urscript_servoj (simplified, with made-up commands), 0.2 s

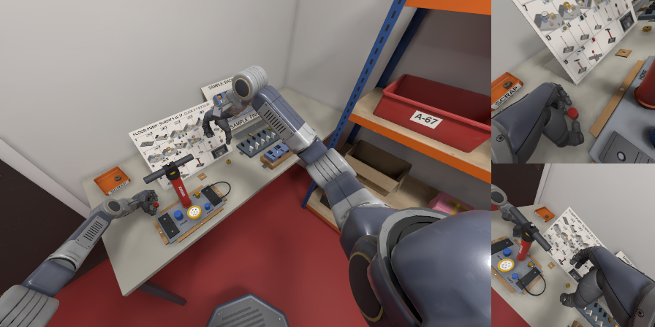R joints 23 69 -48 78 56 -85 -3, 602 -89 1098, 0 0 -100, 78 63 0, 63, tips 15 8 124, 24 86 126, 6 85 125, -10 41 65, -21 39 59. L joints 39 51 -83 41 87 -29 -12, 628 227 760, -3 -34 -94, -100 8 0, 22, tips 17 -21 106, 17 -72 107, 6 -44 74, -10 -40 66, -21 -39 59. Torso joints 639. Base. Camera 110 -25 1499, 64 -21 -74, -31 -95 0
right: servoj([0.3963, 1.1961, -0.8302, 1.3539, 0.9779, -1.4855, -0.0440])
right: rq_move(88)
right: set_thumb([0.015, 0.008, 0.124])
right: set_index([0.024, 0.086, 0.126])
right: set_middle([0.006, 0.085, 0.125])
right: set_ring([-0.010, 0.041, 0.065])
right: set_little([-0.021, 0.039, 0.059])
left: servoj([0.6841, 0.8825, -1.4525, 0.7219, 1.5251, -0.5144, -0.2155])
left: rq_move(198)
left: set_thumb([0.017, -0.021, 0.106])
left: set_index([0.017, -0.072, 0.107])
left: set_middle([0.006, -0.044, 0.074])
left: set_ring([-0.010, -0.040, 0.066])
left: set_little([-0.021, -0.039, 0.059])
set_torso([0.639])
set_base([0.000, 0.000, 0.0000])

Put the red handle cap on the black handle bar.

right: servoj([0.4072, 1.1961, -0.8234, 1.3460, 0.9913, -1.4890, -0.0731])
right: set_thumb([0.016, 0.007, 0.124])
right: set_index([0.023, 0.086, 0.126])
right: set_middle([0.006, 0.086, 0.125])
right: set_little([-0.021, 0.040, 0.059])
left: set_index([0.016, -0.072, 0.107])
